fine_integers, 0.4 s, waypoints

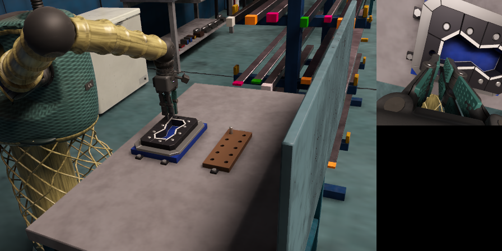R 558 -54 89, 0 0 -100, -16 -99 0, 10. Base. Camera 1035 -1237 687, -29 84 -47, 95 29 -8
55850,-5432,8853,31321,-2442,38,1036,0,0,0

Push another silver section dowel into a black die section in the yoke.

55824,-5404,6780,31315,-2429,41,2055,-16,1,7
